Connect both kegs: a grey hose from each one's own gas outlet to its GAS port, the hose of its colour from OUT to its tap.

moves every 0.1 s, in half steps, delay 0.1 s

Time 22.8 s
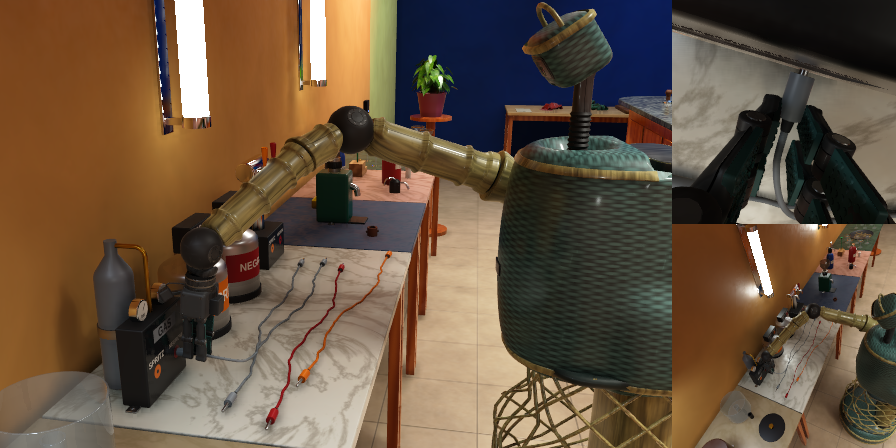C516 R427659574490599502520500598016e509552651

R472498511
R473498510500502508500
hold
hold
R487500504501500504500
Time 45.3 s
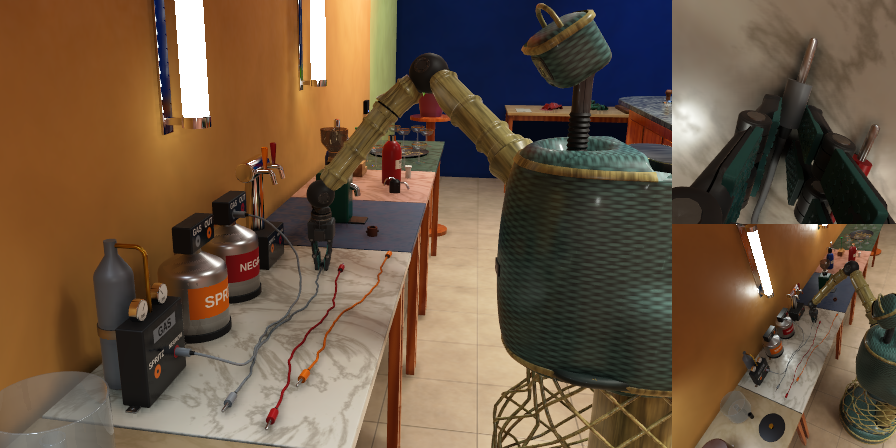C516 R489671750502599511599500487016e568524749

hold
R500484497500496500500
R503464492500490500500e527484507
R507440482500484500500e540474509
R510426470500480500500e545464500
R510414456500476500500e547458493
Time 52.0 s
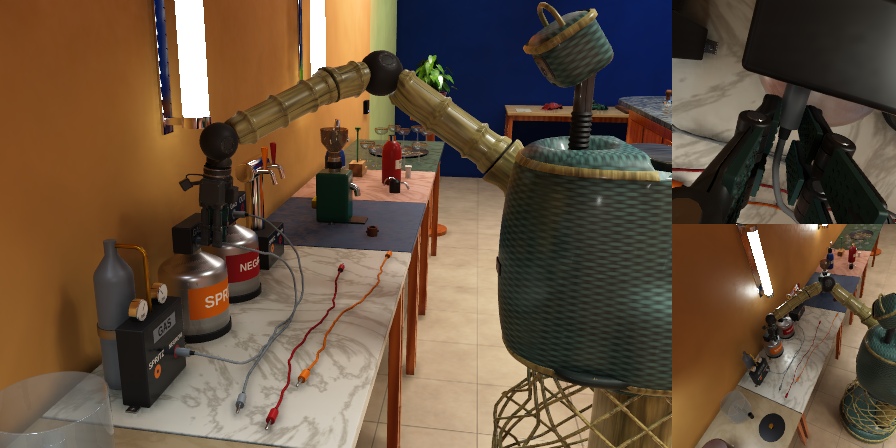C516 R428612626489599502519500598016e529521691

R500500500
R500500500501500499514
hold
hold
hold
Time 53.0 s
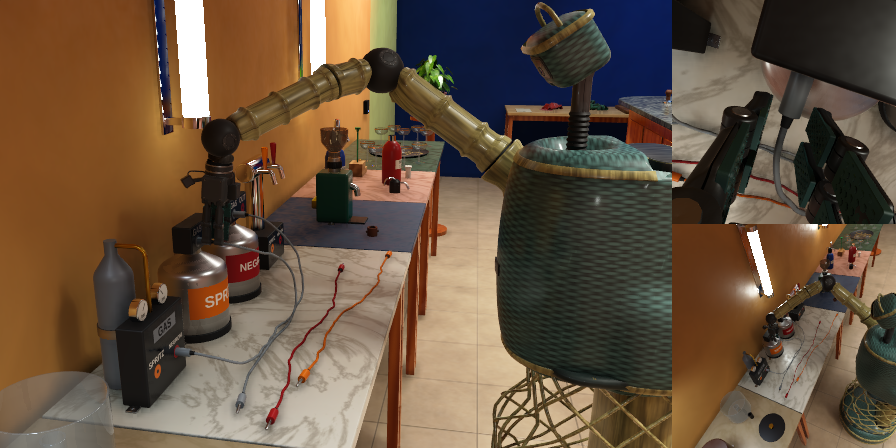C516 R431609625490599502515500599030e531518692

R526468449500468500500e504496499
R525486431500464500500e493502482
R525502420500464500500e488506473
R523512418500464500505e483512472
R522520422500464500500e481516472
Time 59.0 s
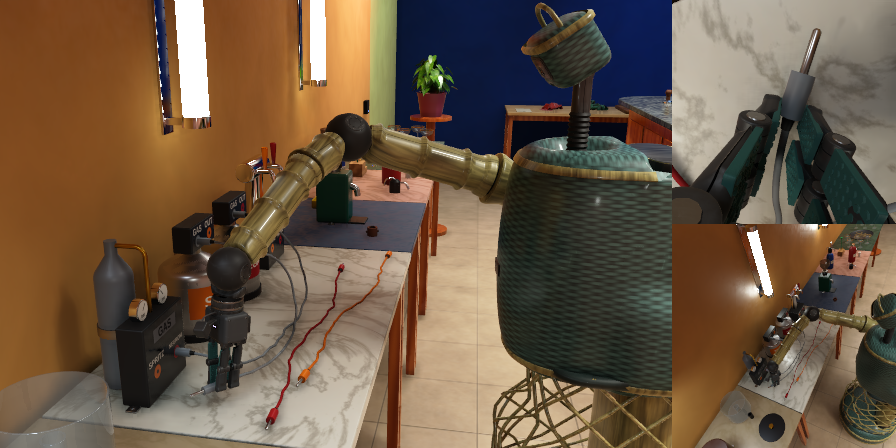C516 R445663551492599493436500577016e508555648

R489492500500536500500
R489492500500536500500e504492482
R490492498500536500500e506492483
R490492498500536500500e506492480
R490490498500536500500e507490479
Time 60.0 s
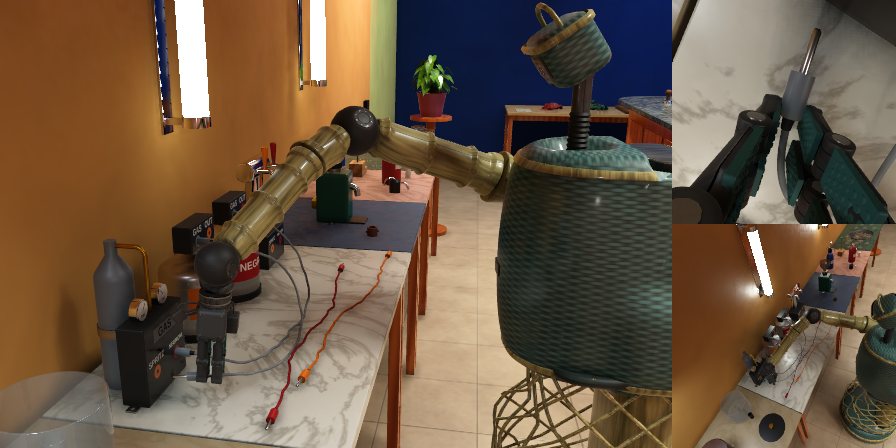C516 R438659551489599500501500600016e512550636

R480492500500522500500
R479496501500514500500
R486498500
hold
hold
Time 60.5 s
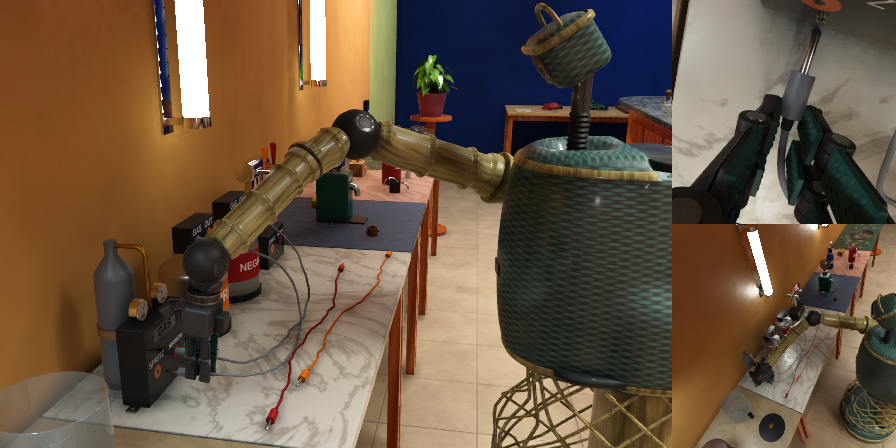C516 R433658551490599502519500598016e512551632

hold
R490502498
R482502498
R482502501500502500500
R484500501
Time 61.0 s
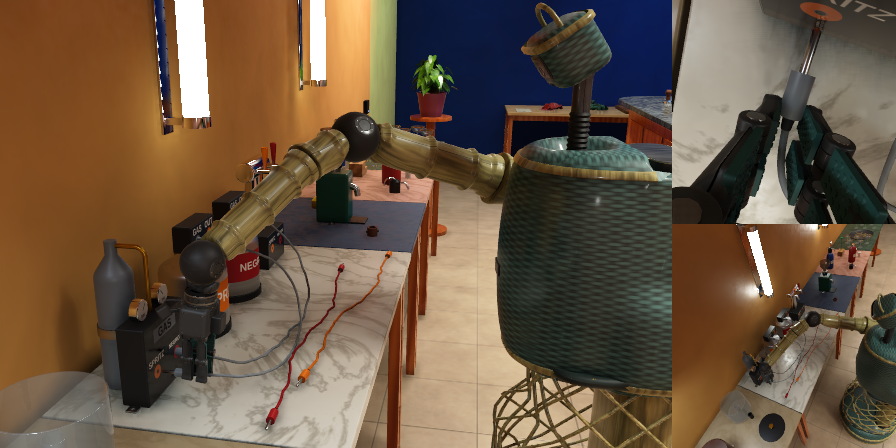C516 R432658550490599502519500598016e512553631

R487498501
R489498503
R493500501
hold
hold
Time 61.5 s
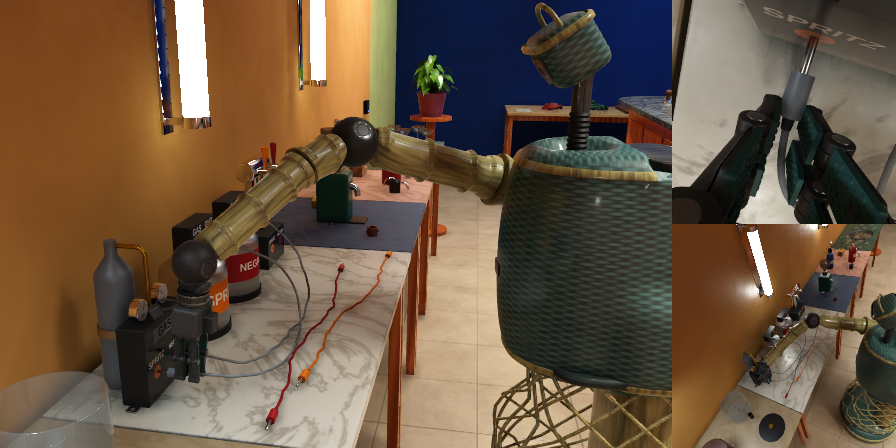C516 R428658551490599502519500598016e511555631

R491500503501500501500
R480500505500500503500
R479500507
R477498508500502503500
R476498510501502504500
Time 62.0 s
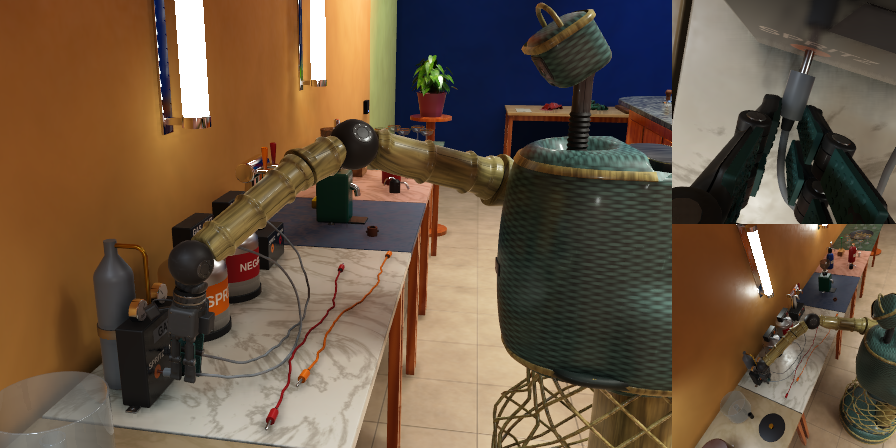C516 R425658551489599502519500598016e511558630

R474498511e496512504
R469498511
R465498512
R469498511
R473498512501502507500
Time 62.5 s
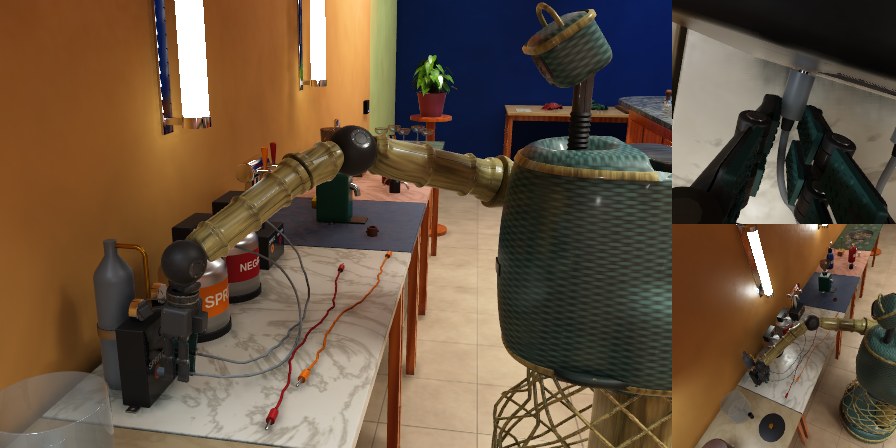C516 R422658552490599502519500598016e510561629

hold
R473498512
hold
hold
R486498506500500503500
R499500501500500500500
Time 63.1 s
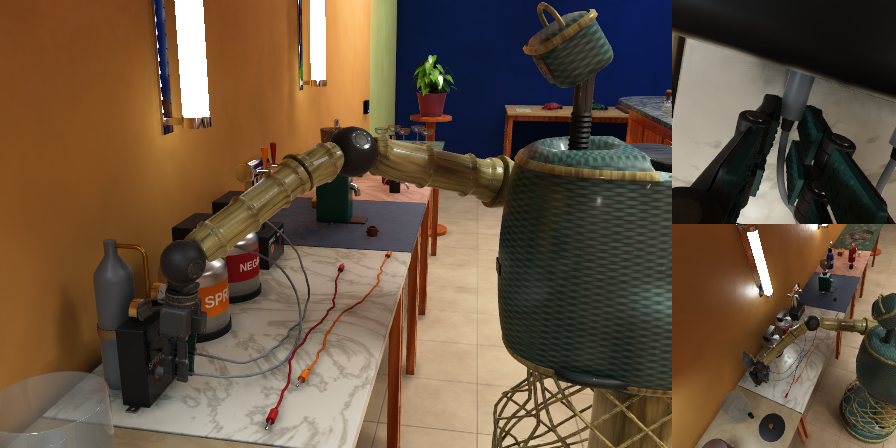C516 R422658552489599502519500598016e510561629

R500500500
R501500501500500500514
hold
hold
R500498497
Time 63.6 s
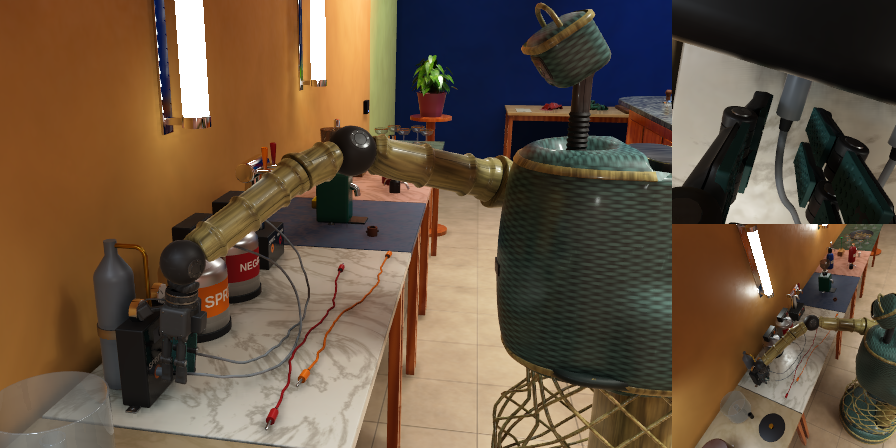C516 R422659552490599502519500598030e510560630

R503496497
R514488500500496500500
R525478500500490500500
R533476496500480500500
R533480493500470500500
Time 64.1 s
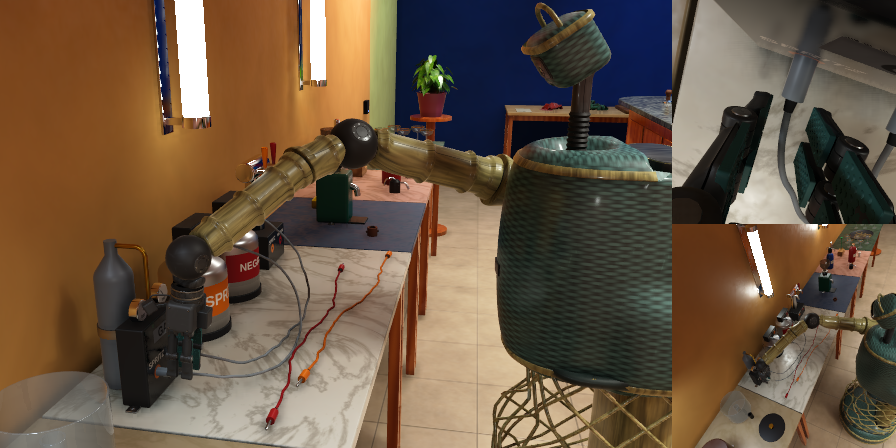C516 R426655552489599501514500599030e511556631

R534486495500466500500e501478530
R537488498500464500503
R538488496500464500500
R540490495500464500507
R540494492501464499500
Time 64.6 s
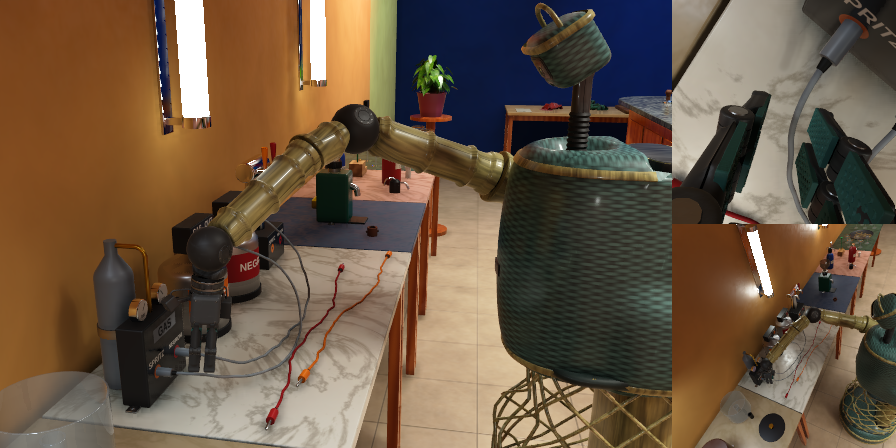C516 R436652550489599498480500598037e512549638

R538496493501462499504
R538496493499464499500e497496528
R540498495499464499505e495498530
R540502495500464500500e496500524
R538504491500464500500
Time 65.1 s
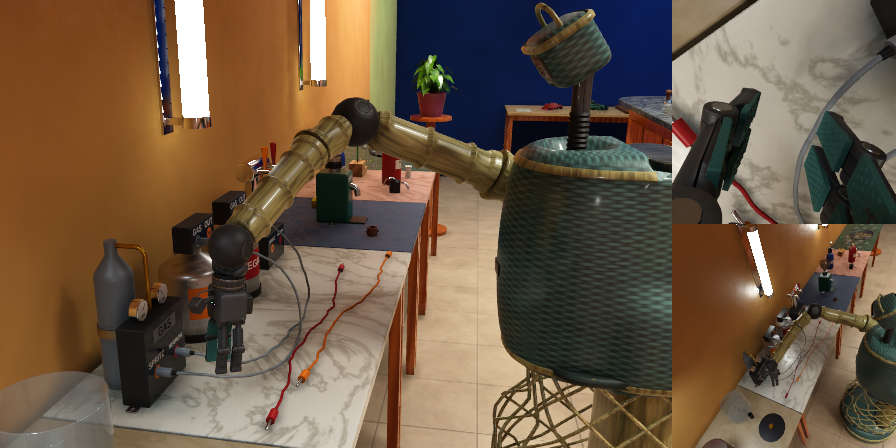C516 R448651548491599494445500583048e512545646

R540506489501464499500
R537508489501464499500
R537510489500464500500
R535512488500464500503
R534512486500462500500e491518511
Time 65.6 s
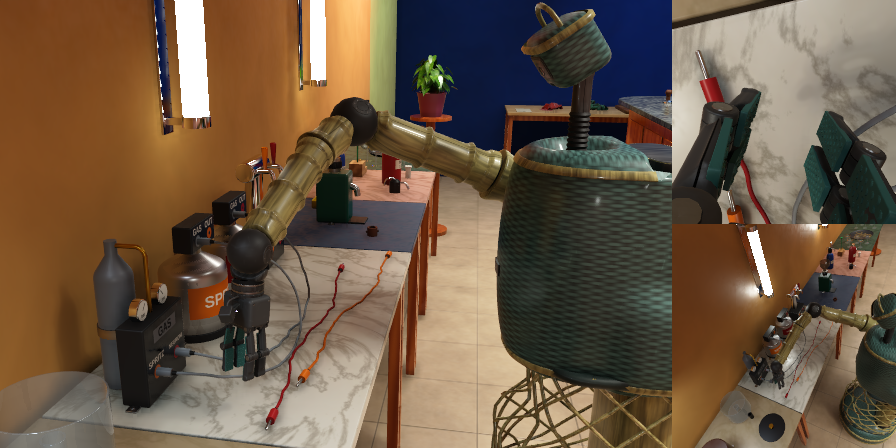C516 R457653545493599492421500562048e512546648

R533514485500464500500
R533516485499464499500
R534514483499464499500
R534512486500466500500
R534510489500470500500e494514503
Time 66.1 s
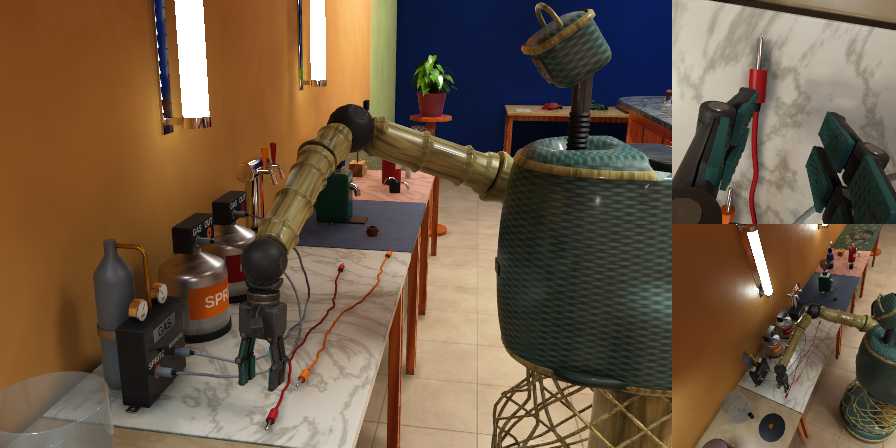C516 R467657541497599489405500531051e510550650

R528512492501478499500
R518514496501488499500
R511510497500496500500
hold
hold
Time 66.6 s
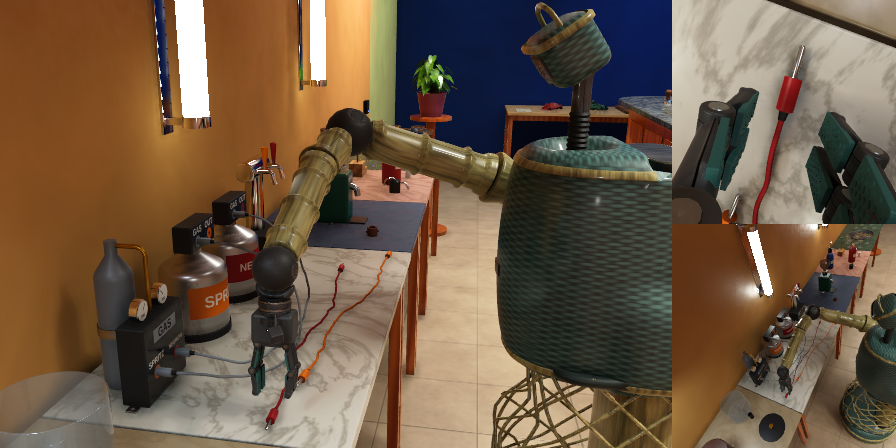C516 R472660539498599489401500517051e509552650

R499500501
hold
hold
R500518500500498500500
R500538500500498500482
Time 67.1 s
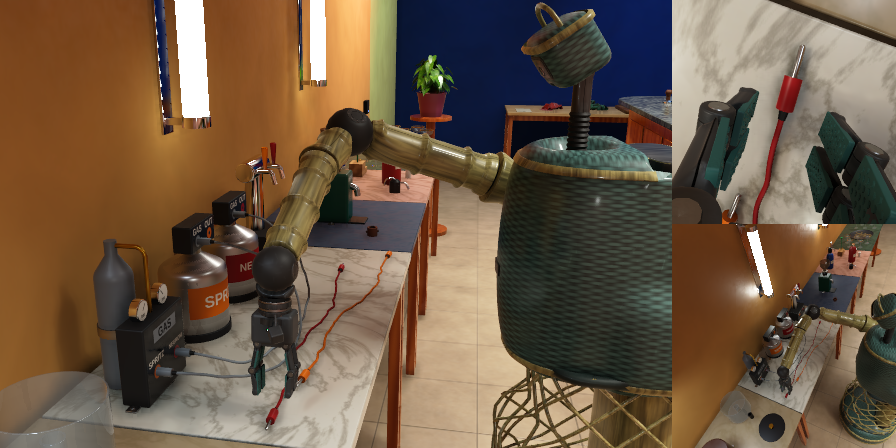C516 R472661540498599489401500516051e509553649

R501542499500498500500e492526494
R501534499e493522496
R501528501e496516496
R500522500e497512497
R500514500
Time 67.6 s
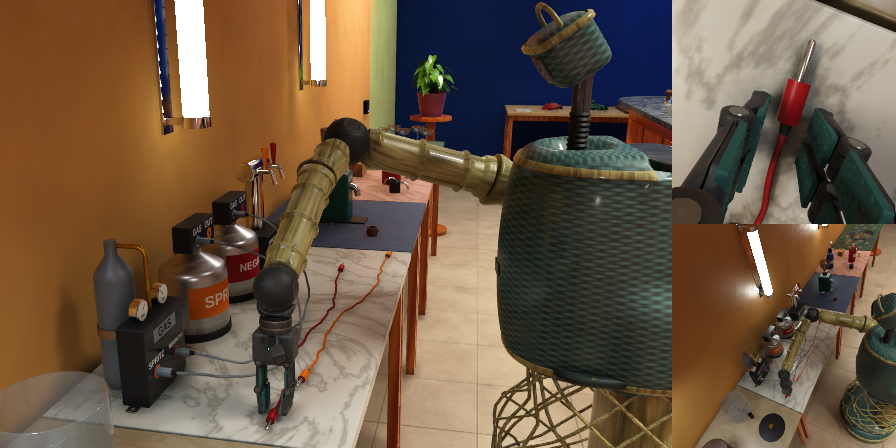C516 R472670540499599489401500515033e507558648

R500508500
R500506500
hold
hold
R500506500500500500490
R500506500499500501490
